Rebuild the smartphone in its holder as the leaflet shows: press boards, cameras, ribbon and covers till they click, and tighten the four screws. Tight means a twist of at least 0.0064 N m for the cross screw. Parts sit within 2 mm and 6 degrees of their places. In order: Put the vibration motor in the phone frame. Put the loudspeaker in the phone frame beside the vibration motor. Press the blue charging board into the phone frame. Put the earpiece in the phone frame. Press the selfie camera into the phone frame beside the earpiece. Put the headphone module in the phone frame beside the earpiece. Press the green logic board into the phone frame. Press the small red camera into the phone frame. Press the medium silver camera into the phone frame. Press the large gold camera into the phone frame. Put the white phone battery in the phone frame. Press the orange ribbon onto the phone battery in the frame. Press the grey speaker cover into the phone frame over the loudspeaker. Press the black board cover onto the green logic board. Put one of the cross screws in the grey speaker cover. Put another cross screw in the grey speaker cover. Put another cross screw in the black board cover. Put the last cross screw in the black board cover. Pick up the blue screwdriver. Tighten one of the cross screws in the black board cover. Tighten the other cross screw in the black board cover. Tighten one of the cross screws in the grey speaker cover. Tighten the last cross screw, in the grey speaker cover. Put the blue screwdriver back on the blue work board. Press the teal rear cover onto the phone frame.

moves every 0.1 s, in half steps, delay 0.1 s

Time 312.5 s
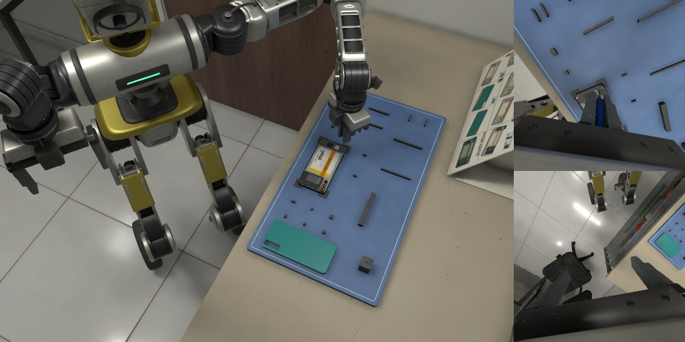C556 R413668365500600500592500540110e348630390 L546746440500600500551500414012e541683512

L505502497500434500500
L504504499500454500500
L502506498500472500500
L502504500500486500500
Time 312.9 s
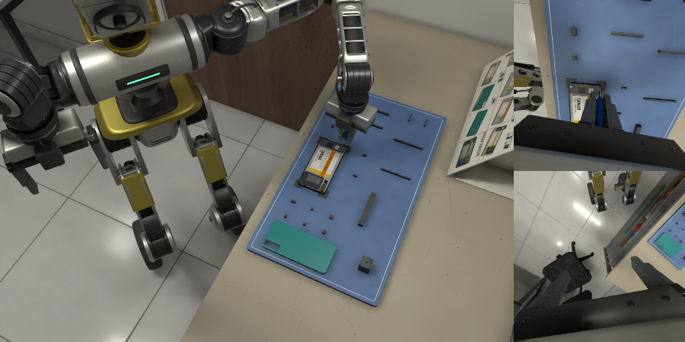C556 R413668365500600500592500540110e348630390 L547746440500600500584500445012e541683512

L500502500
hold
L500500500500500500500
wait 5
L500502500
L500506500
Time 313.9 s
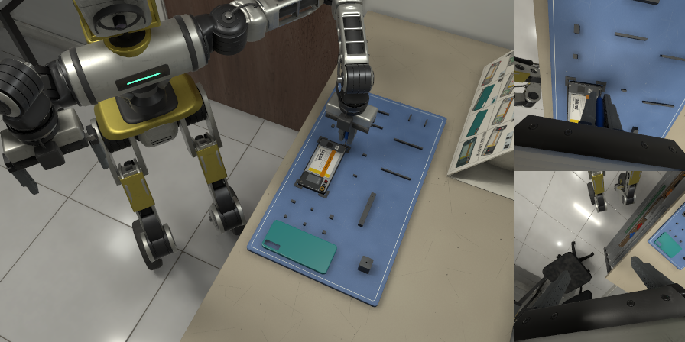C556 R413668365500600500592500540110e348630390 L547747440500600500586500449012e541683512

L498508500
L498506500500508500500
L498506500502548500500e502506498
L500506500502592500500
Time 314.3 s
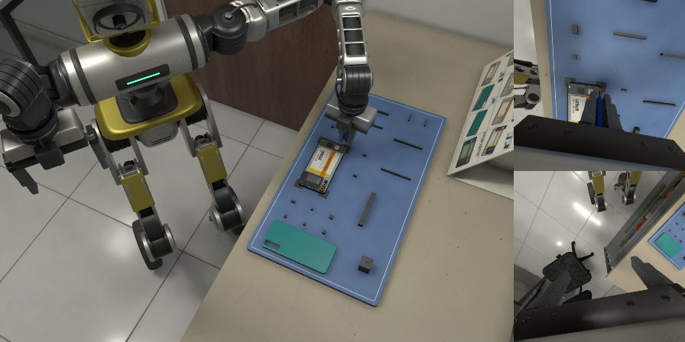C556 R413668365500600500592500540110e348630390 L547748440501600500582499442012e541683511

L500506500500610502500
L500506500500614502500
L498506500500616500500
L498506500500616500500
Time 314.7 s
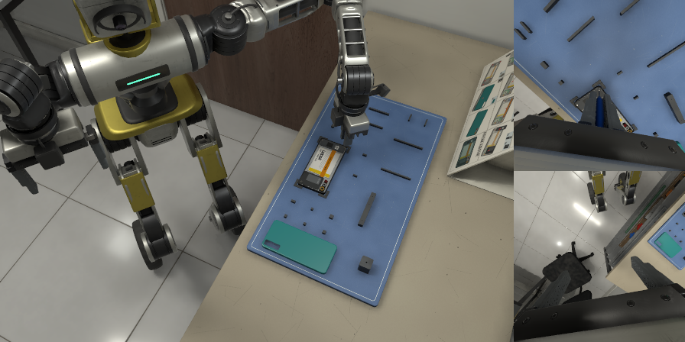C556 R413668365500600500592500540110e348631390 L547748440500600500513500401012e542683511

L498506500500616500500
L500506500500614500500e502504500
L500506500500614502500
L498506500500616502500
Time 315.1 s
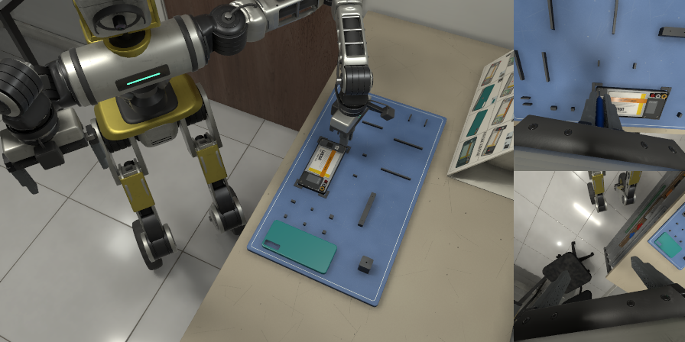C556 R413668365500600500592500540110e348631390 L547748440501600500432500426012e542683511

L498506500500616500500
L498506500500616500500
L498506500500616500500
L498506500500614500500e502506500
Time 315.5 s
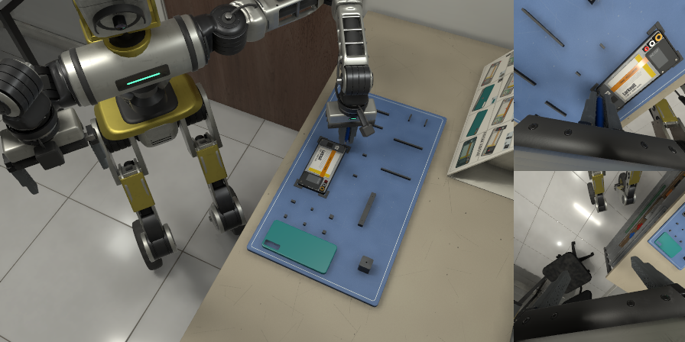C556 R413668365500600500592500540110e348631390 L547748440500600500400500505012e542683511

L498506500500614502500
L498506500502616502500
L500506500502616500500
L500506502500616500500
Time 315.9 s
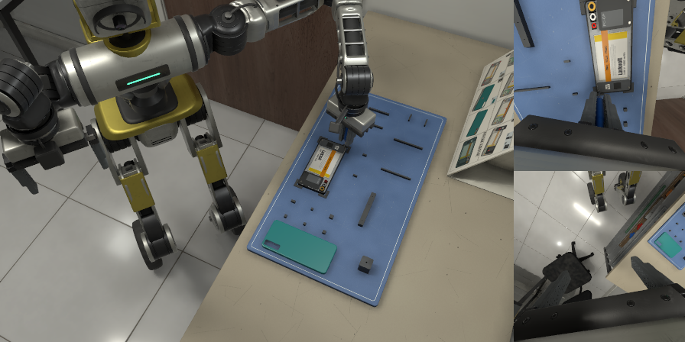C556 R413668365500600500592500540110e348631390 L547748440500600500440500580012e542684511

L500506502500614502500
L500506500500614502500
L498506500500616500500
L498506500500616500500e502504500
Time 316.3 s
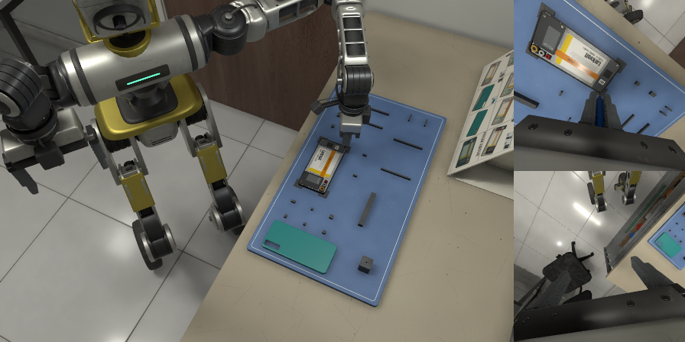C556 R413668365500600500592500540110e348631390 L547748440500600500522500597012e542683511

L500506500500614500500
L500506500500606500500
L500506500502566500500
L500504500502524500500
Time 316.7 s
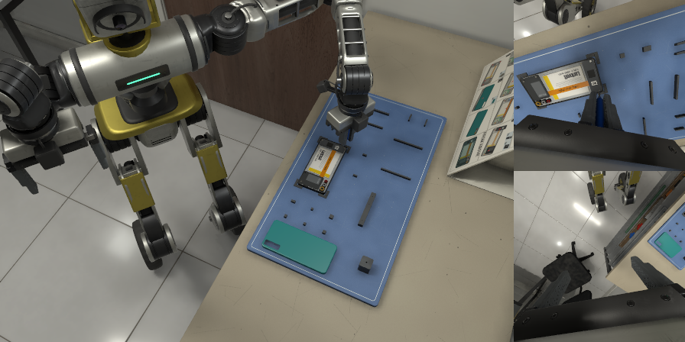C556 R413668365500600500592500540110e348631390 L547748440500600500585500552012e541683512

hold
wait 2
L500500500
L500496500500492502500
L500496500498452500500
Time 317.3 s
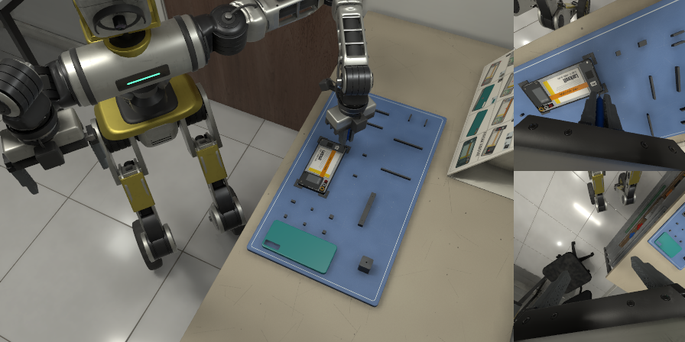C556 R413668365500600500592500540110e348631390 L547748440500600501588500548012e542683511

L500498500500408500500
L500500500500388500500
L500500498500386500500e502504500
L500498500500386500500
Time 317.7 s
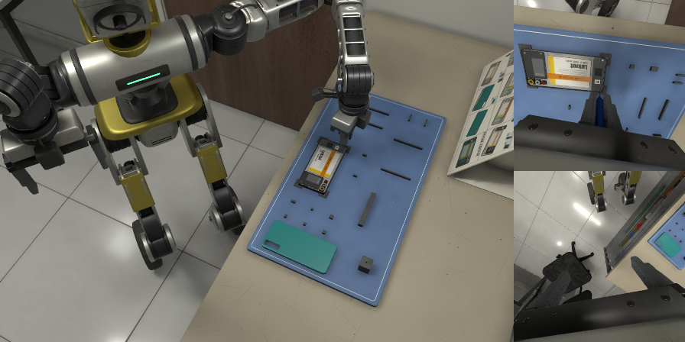C556 R413668365500600500592500540110e348631390 L547747440500600500546500589012e542683511

L500498500500384500500
L500500500500384500500
L500500498500386500500
L500500500500386500500
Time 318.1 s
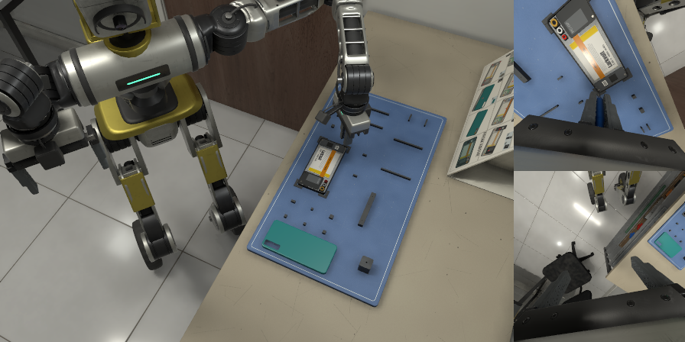C556 R413668365500600500592500540110e348631390 L547747440500600500461500592012e542683511

L500500500500386500500e502506502
L500500500500384500500
L500500498500384500500
L500500500500386500500
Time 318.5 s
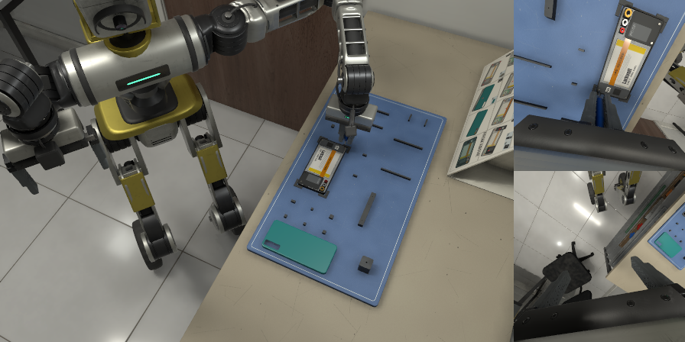C556 R413668365500600500592500540110e348631390 L547747440500600500404500528012e542684511

L500500500500386498500
L500500500500386498500
L500500500500386500500
L500500500500384500500
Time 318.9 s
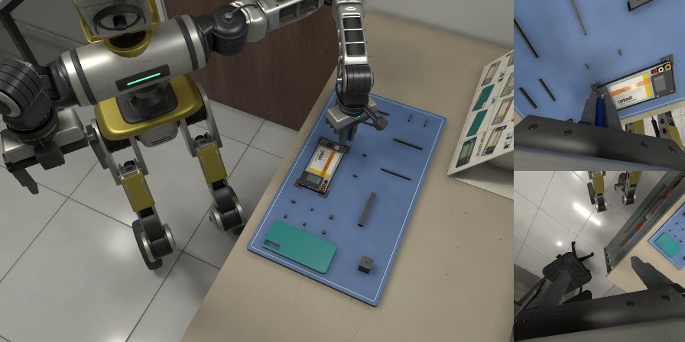C556 R413668365500600500592500540110e348631390 L547747440500600500417500444012e542683511

L500500500500384500500e502504502
L500500500500386500500
L500500500500386500500
L500500502500384500500
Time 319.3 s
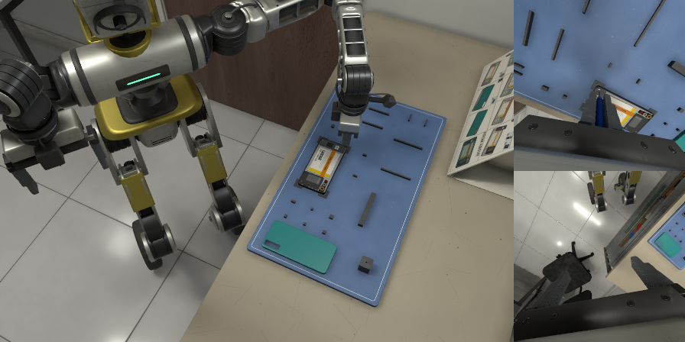C556 R413668365500600500592500540110e348631390 L547747440500600500491500400012e542684511

L500500500500384500500
L500500500500386500500
L500502500500394500500
L500504500500434500500e502504502
